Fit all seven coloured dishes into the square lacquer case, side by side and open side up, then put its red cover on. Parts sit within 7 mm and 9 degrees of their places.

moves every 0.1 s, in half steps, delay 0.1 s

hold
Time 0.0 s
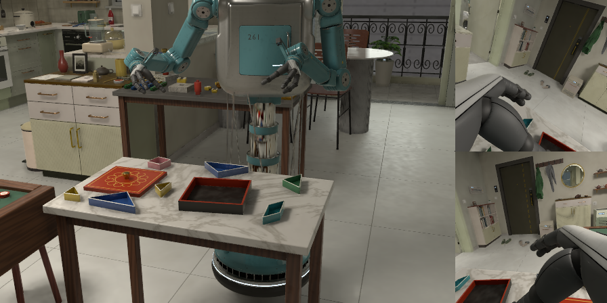C519 R432595686566559454458479412096t515488623i523605624m506606625e442585792 L537588664425548455449500586096t515512623i521394624m504394625e608601751

hold
Ri501500500
Ri502500500m501500500
Rm502500500
Rm502500500
hold
Ri501500500
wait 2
B504501505
B514505519
B527509537
B537513551
B544516560
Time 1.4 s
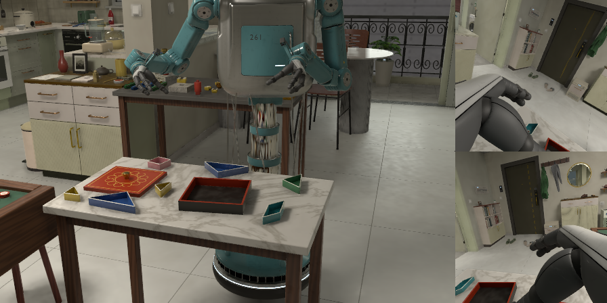C519 R438595675569559457463478410096t515488623i524605624m506606625e442585781 L544588660427548450444500583096t515512623i521394624m504394625e610601750

B545517562
B542515558
B534512548
B524508533
B511504515
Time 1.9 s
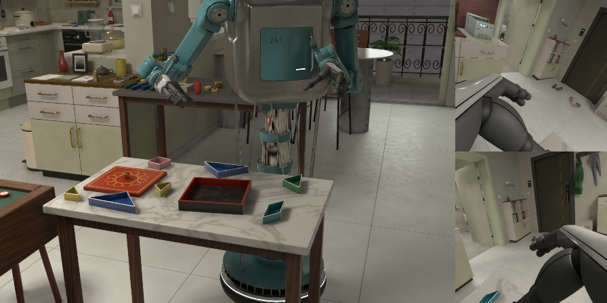C519 R469595631576559474484479404096t515488623i524605624m506606625e449585737 L576588640440548436427500568096t515512623i521394624m504394625e620601743

hold
hold
hold
hold
hold
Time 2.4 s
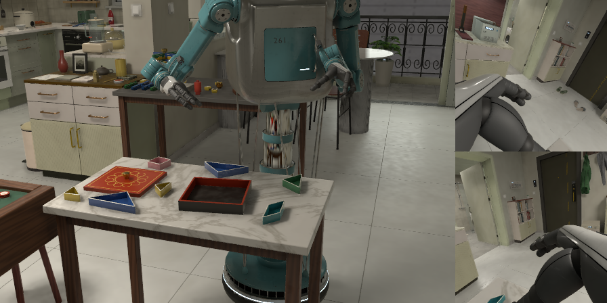C519 R472595628577559476486479403096t515488623i524605624m506606625e450585732 L579588639442548434425500566096t515512623i521394624m504394625e621601743

hold
hold
hold
hold
R500506500 L500506500
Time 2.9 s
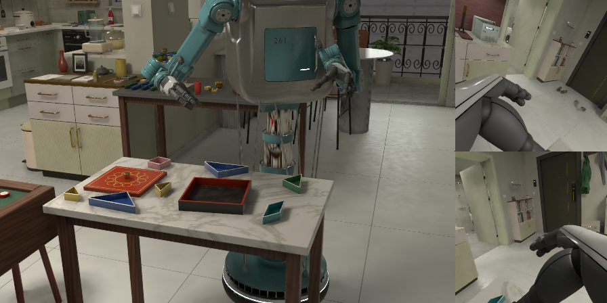C519 R473595627577559476486479403096t515488623i524605624m506606625e450585732 L579588638442548434425500566096t515512623i521394624m504394625e621601743

R500518500e500516500 L500518500e500518500
R500534500e500532500 L500534500e500536498
R500546500e502542500 L500546500e500546500
R500554498e506544499 L500554498e499544504
R500552500e506544499 L500554500e499542504
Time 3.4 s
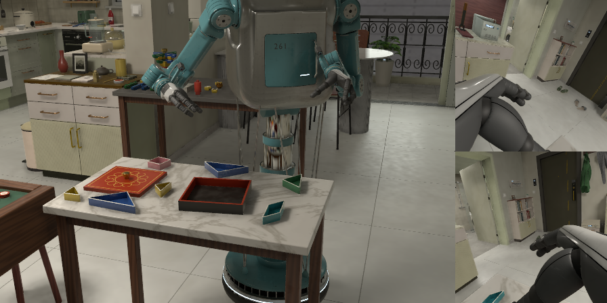C519 R473602627577559476486479403096t515488623i524605624m506606625e451591732 L579595638442548434425500566096t515512623i521394624m504394625e621607743

R500544500e504542499 L500546500e500542502
R500540500e502540498 L500540500e500542498
R500544500e502540498 L500542500e500542500
R500542500e502540498 L500542500e498542498
R500542500e502540498 L500542500e498542500
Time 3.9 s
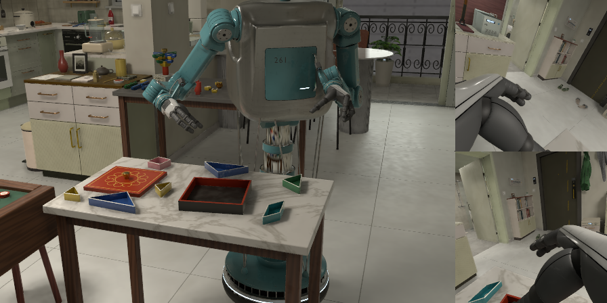C519 R473615627577559476486479403096t515488623i524605624m506606625e452602732 L579608638442548434425500566096t515512623i521394624m504394625e621618744

R500540500e502540498 L500540500e498542498
R500540500e504540499 L500540500e498542498
R500536500e502538498 L500536500e499542496
R500524500e500532500 L500524500e497538493
R500510502e500518500 Le499522496
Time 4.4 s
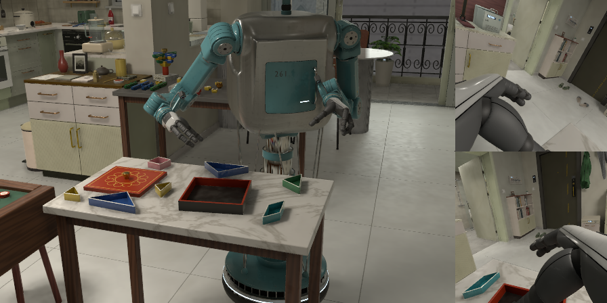C519 R473626627577559476486479403096t515488623i524605624m506606625e453613731 L579619638442548434425500566096t515512623i521394624m504394625e621629743

hold
L500500502
hold
hold
R492504498502504500500t500502501i500494501m500497500 L510506500502498500500
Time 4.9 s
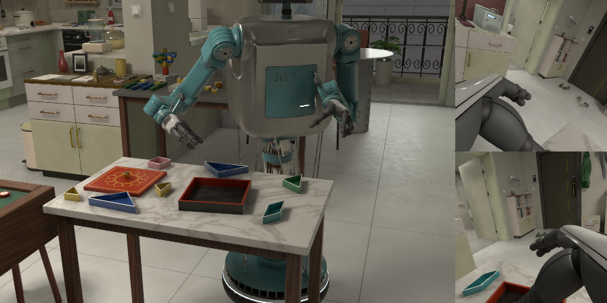C519 R472627627577559476486479403096t515488623i524605624m506606625e453615732 L579620639442548434425500566096t515512623i521394624m504394625e621632743

R482506500502508500500t500508501i500489501m500492500 L522512500502494498500
R465510503504518499500t500512501i500486501m500488500 L541520500505488497500
R449514502506526499500t500513501i500488500m500488500 L559528502509484496500
R434518501508532500500t500510501i500489500m500488500 L576536507511478496500e522492523
R426522504510534500500t500505499i500489500m500488500 L586540511511476494500
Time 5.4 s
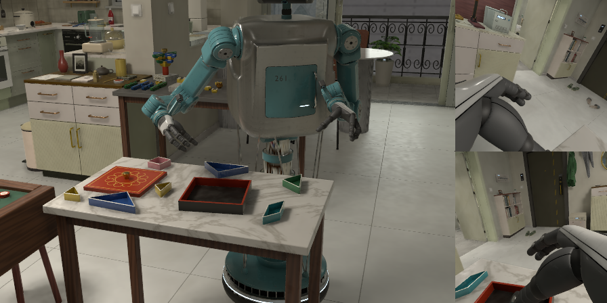C519 R465629627574560468474482405080t515498625i524591626m506595625e454615734 L588624639448551432420499560096t515512623i521394624m504394625e622631746

R424522503510536500500t500503498i500489500m500488500 L591542516512476492500
R422520503510538500500t500507499i500488500m500488500 L591542522512476490500
R424522503510538500500t500510500i500488500m500488500 L592540529512476490500e522484535
R424522503510538500500t500511500i500495500m500488500 L591536533514476491500e526482534
R424522501510538500500t500511500i500495500m500495500 L593534537514476491500e524480535
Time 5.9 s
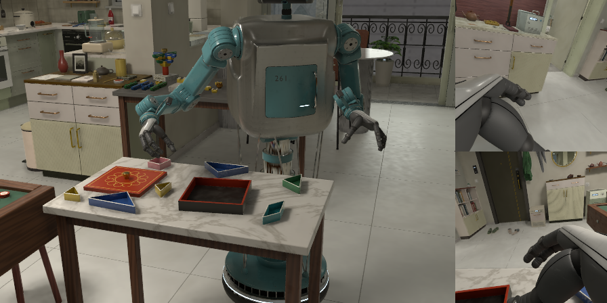C519 R445634627561563452445490417051t515509624i524574626m506577625e456614737 L612635644467562429409499542096t515512623i521394624m504394625e629628754

R424520501510538500500t500510500i500497500m500495500 L591532543512476490500e519480536
R422520501510538500500t500503500i500498500m500499500 L591530547513476488500e519478538
R424520501510538500500t500507499i499494499m500493499 L590526551513478486500e519476538
R424520501510538500500t500502500i500499500m500499500 L587522554513478486500e517474538
R424522501510538500500t500504499i500498499m500498499 L583518555513478488500e515474536
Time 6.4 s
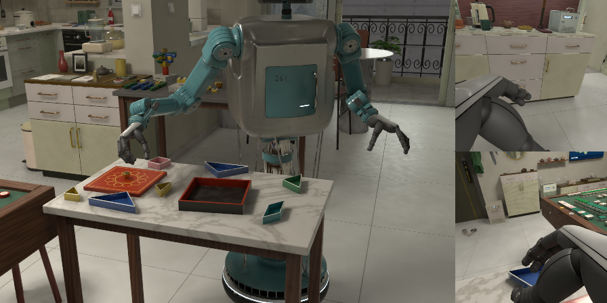C519 R423640627542568440420498441033t515521624i524568626m506569625e457616734 L638643656488572432403504522096t515512623i521394624m504394625e635622765

R425522499512538500500t501514497i500495498m500495498 L570512549510482490500
R425520499512538500500t500502500i500502500m500501500 L555510540510486492500
R425520499510538500500t500503500i500500501m500499500 L537506528507490493500
R425520499510538500500t499495501i500504501m500504501 L523504517
R425520499510538500500t500497501 L511502508501498496500
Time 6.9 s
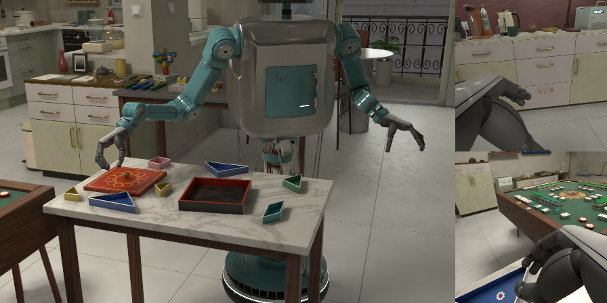C519 R402646627521574436404503472023t516528623i524566625m506566624e458622723 L655647668503578438401511508096t515512623i521394624m504394625e638616772

R425520497512536500500
R425522497512536500500
R425520499510538502500
R427520500510538502500
R429518498510536500500
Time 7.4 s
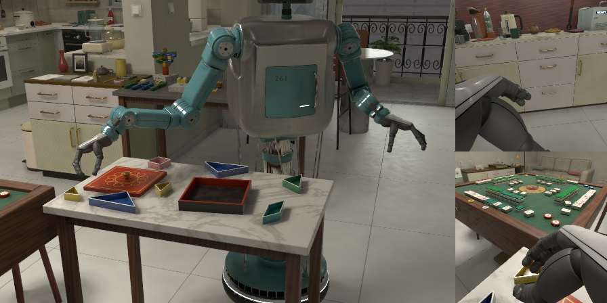C519 R381652627500579439400504506028t515525624i524568625m506568625e456624707 L656647669505579438401513508096t515512623i521394624m504394625e637615773

R440516496510530500500
R452514496508524500500
R467510500506516501500
R480504500504510501500
R490502498
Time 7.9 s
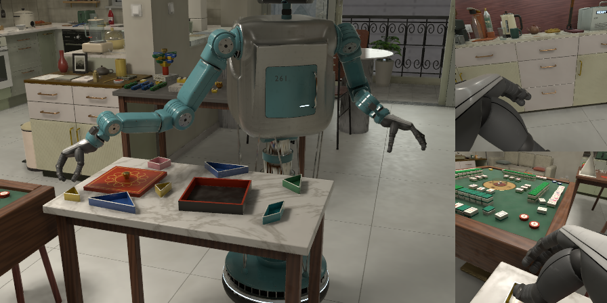C519 R366656626486584447405503531028t515525624i524568625m506568625e452620692 L656647669505579438401513508096t515512623i521394624m504394625e637615773

R496500499500502500500
R500500500
hold
R500502500t500503500i500498500m500498500
R500508500t500506500i500496500m500496500
R500518500
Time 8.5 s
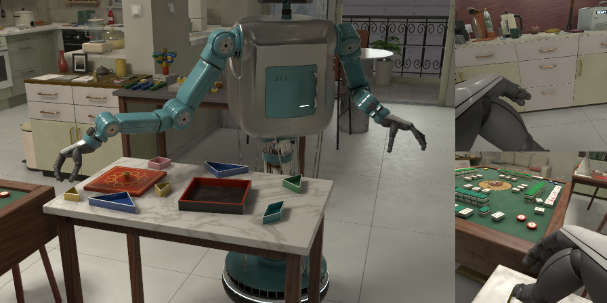C519 R365656626485584448406503533027t515526624i524568625m506568625e452620691 L656647669505579438401513508096t515512623i521394624m504394625e637615773

R500532500t500505500i500496500m500496500
R500542500t500504500i500496500m500496500
R500544500t500504500i500496500m500496500
R500536500t500504500i500496500m500496500
R500524500t500504500i500496500m500496500
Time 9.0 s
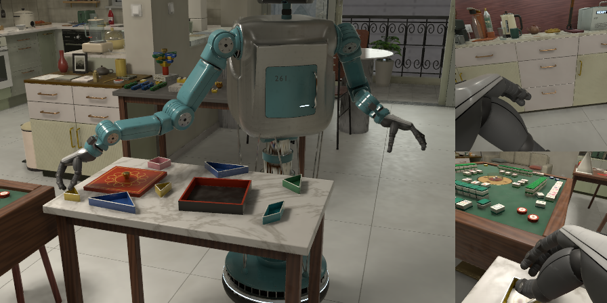C519 R365664626485584448406503533014t516533624i524561625m506562625e452620690 L656647669505579438401513508096t515512623i521394624m504394625e637615773

R500514500t499505500i500496500m500496500
R500508500t499505500i500496500m500496500
Rt500505500i500496500m500496500
Rt500505500i500495500m500496500
Rt500501500i500495500m500498500
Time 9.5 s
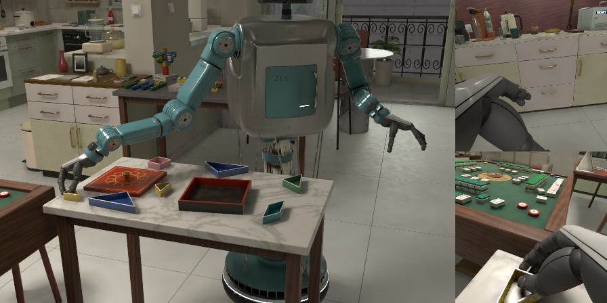C519 R365668626485584448406503533002t515539625i524556625m506556625e452620689 L656647669505579438401513508096t515512623i521394624m504394625e637615773

Rt500504499i500499500m500499500
R500498500t501508497i499498498m500498498
R500492500t501512496i499497498m500496498
R500482500t501512496i499496498
R500464500i499495498m500495497
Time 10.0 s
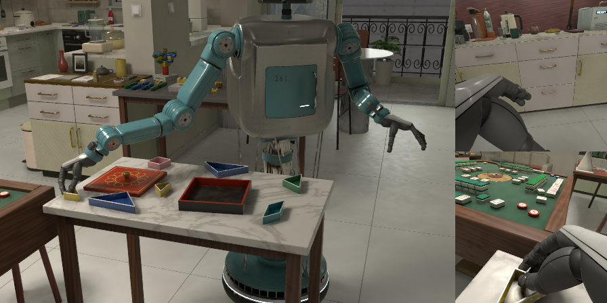C519 R365668626485584448406503533000t515541625i524555625m506556625e452620689 L656647669505579438401513508096t515512623i521394624m504394625e637615773

R502450500e493498513
R508446500500496500500
R514452501500490500500m499495498
R528466502500480500500
R540478502500472500500
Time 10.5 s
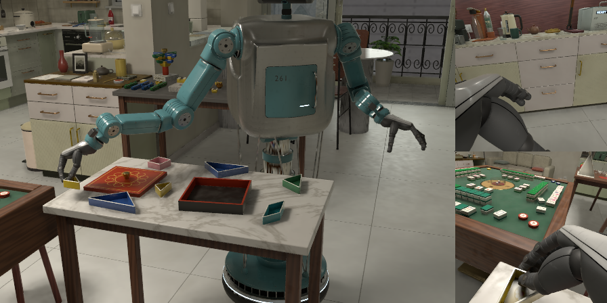C519 R366656626486584448405503530000t515541625i524554625m507556625e452620693 L656647669505579438401513508096t515512623i521394624m504394625e637615773

R551490502500464500500
R555498501500462500500
R557500501500460500500
R559500502500460500500
R557500501498460498500
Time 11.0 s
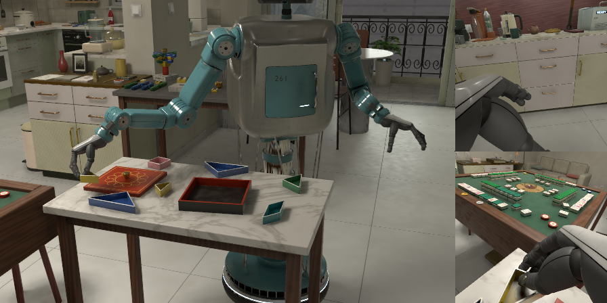C519 R380653627503584446400502499000t515541625i524554625m506556625e454622706 L656647669505579438401513508096t515512623i521394624m504394625e637615773

R557500501498460498500
R557500501500460500500
R557500501500460500500e485480546
R557500501500460498500
R557500501500460498500
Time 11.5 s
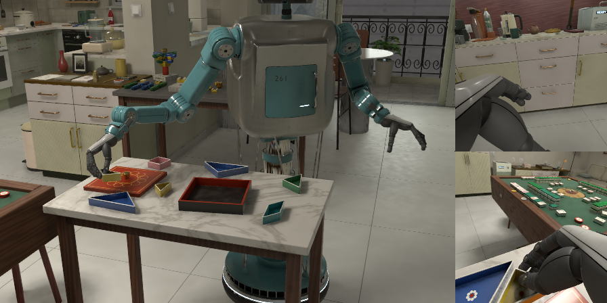C519 R396653627522584451407502463000t515541625i524554625m506556625e452619719 L656647669505579438401513508096t515512623i521394624m504394625e637615773

R557498499500460500500
R559500500500460500500
R559500500500460498500
R559500500498460498500
R557500499498460498500
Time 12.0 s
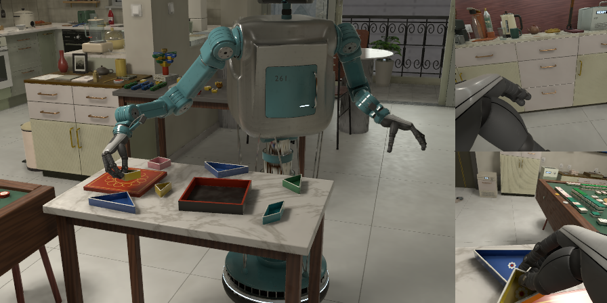C519 R413653628538584462427503432000t515541625i524554625m506556625e448614726 L656647669505579438401513508096t515512623i521394624m504394625e637615773

R557500499500460500500
R559500500500460500500
R560498498500460500500
R560500498500460498500
R560500498500460498500
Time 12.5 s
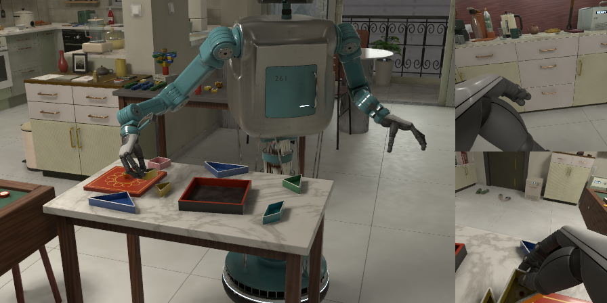C519 R429653628549584478456502410000t515541625i524554625m506556625e445611726 L656647669505579438401513508096t515512623i521394624m504394625e637615773

R559500500500460500500
R559498500500460500500
R562498498500460500500
R562500498500460498500
R560500498500460498500
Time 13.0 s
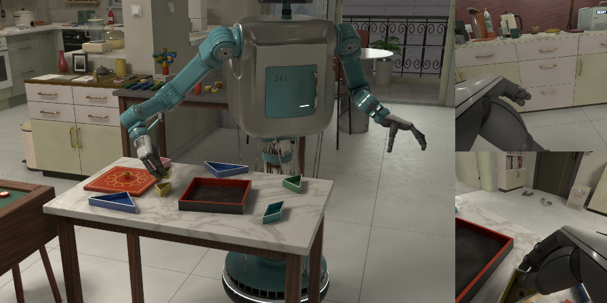C519 R445653629554584498492503400000t515541625i524554625m506556625e442610722 L656647669505579438401513508096t515512623i521394624m504394625e637615773

R560502498502462500500
R562502498500462500500
R562506498500460500500
R562510498500460500500
R557512499500464500500
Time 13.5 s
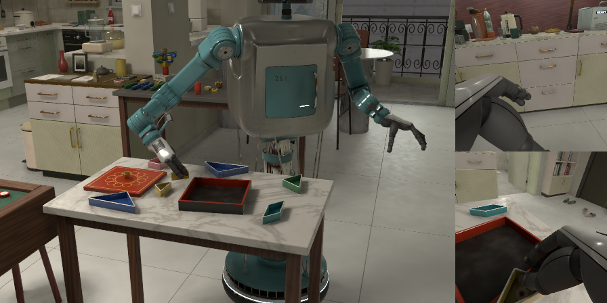C519 R462654629551584518528503404000t515541625i524554625m506556625e439610714 L656647669505579438401513508096t515512623i521394624m504394625e637615773

R549512500500470498500
R539510498500474498500
R529506500500482500500
R516504499500490500500t502511496
R508502500
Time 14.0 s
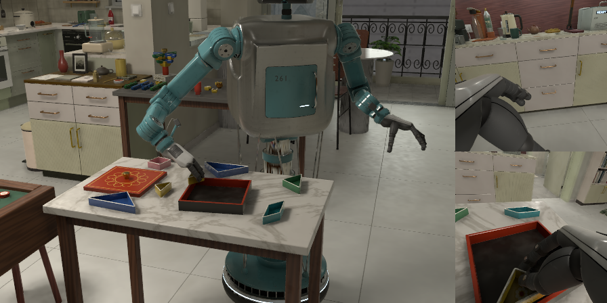C519 R474657630545584531553503415000t515541625i524554625m506556625e439610705 L656647669505579438401513508096t515512623i521394624m504394625e637615773

hold
R500500500
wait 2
R500500502
R498502502
R498506502
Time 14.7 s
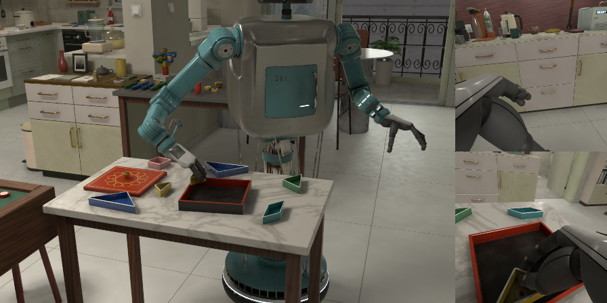C519 R474657630544584531554503416000t515541624i524554625m506556625e439611704 L656647669505579438401513508096t515512623i521394624m504394625e637615773

R500508502
R500512502
R500514500
R500520500
R498524500
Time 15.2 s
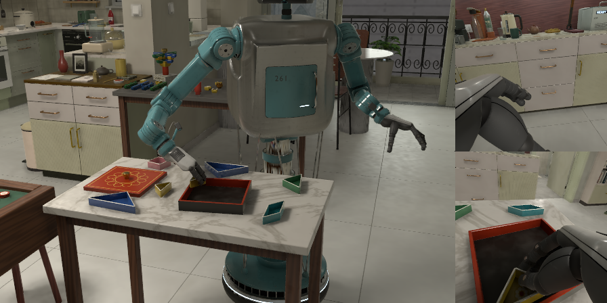C519 R474660630544584531554503416000t515541624i524554625m506556625e440611704 L656647669505579438401513508096t515512623i521394624m504394625e637615773

R498522502
R496520501
R498516502
R498512500
hold
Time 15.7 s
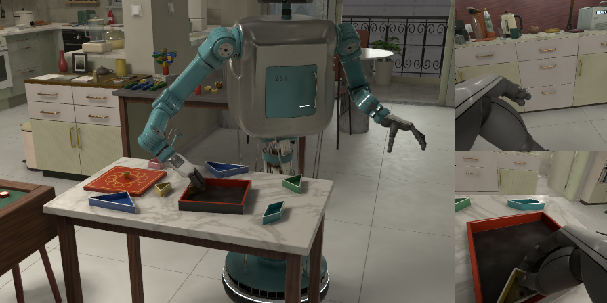C519 R474666630544584531554503416000t515541624i524554625m506556625e442613704 L656647669505579438401513508096t515512623i521394624m504394625e637615773

hold
hold
R500500500t501505498i499497499m500497498
R500502500t500501500i500499500m500499500
Rt500499500i500501500m500501500
R500498500t500499500i500502500m500502500
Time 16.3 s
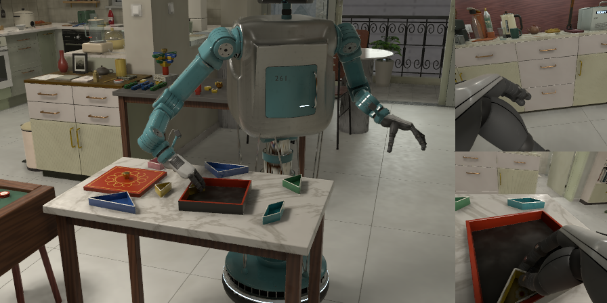C519 R474666630544584531554503416000t515540625i524555625m506556625e442613704 L656647669505579438401513508096t515512623i521394624m504394625e637615773

R500492500t500498500i500503500m500503500
R500484502t500498500i500503500m500503500
R500472502t500490500i500508500m500508500
R501464504t500487500i500512500m500511500
R509462514502500498500i500509500m500508500
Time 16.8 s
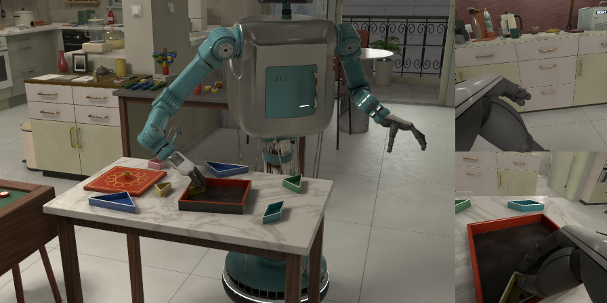C519 R473663630544584531554503416008t515537625i524559625m506560625e441612704 L656647669505579438401513508096t515512623i521394624m504394625e637615773

R519464528505502497500
R533474551509506494500
R543486570514508491500
R551496584516510489500
R554504588518510489500
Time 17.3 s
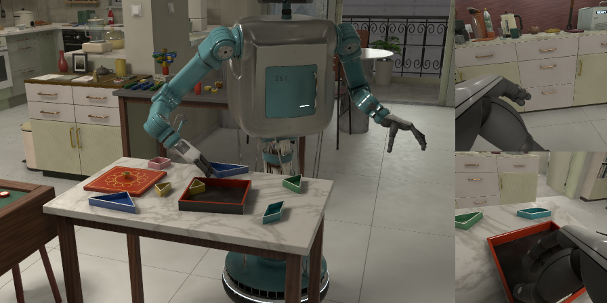C519 R480655641549580535551506414028t515526625i524568625m506568625e440610715 L656647669505579438401513508096t515512623i521394624m504394625e637615773

R556508589518508489500
R552508586516508489500
R544506574514508491500
R535506560511506494500
R525506540509504496500
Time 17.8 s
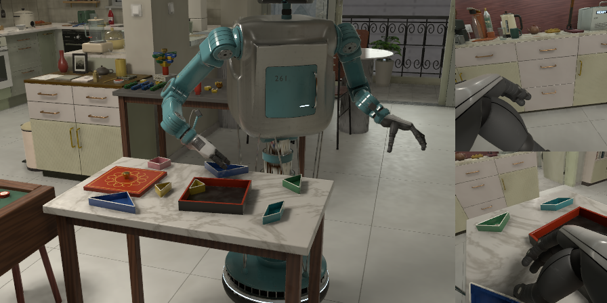C519 R494656664559570542545515412028t515526625i524568625m506568625e447608734 L656647669505579438401513508096t515512623i521394624m504394625e637615773

R516504524
R508502512502500498500
hold
hold
hold
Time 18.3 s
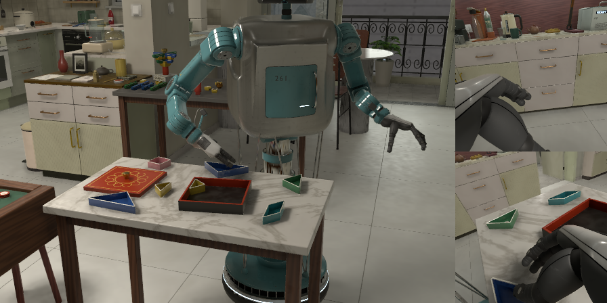C519 R498657670561566543543518412028t515526625i524568625m506568625e449607739 L656647669505579438401513508096t515512623i521394624m504394625e637615773

R498508500t501507500i500496500m500495500
R500518500
R500530500i500496500
R500542500t500506500i500495500m500495500
R500542500t500505500m500495500
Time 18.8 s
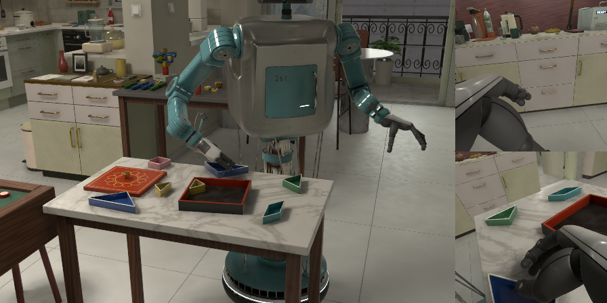C519 R498662670561566543543518412017t516532625i524564625m506564625e450608739 L656647669505579438401513508096t515512623i521394624m504394625e637615773

R500536500t499505500i500495500m500495500
R500524500t500505500i500495500m500495500
R500514500t500505500i500495500m500495500
R500506500t500506500i500495500m500495500
Rt500502499i500495500m500495500
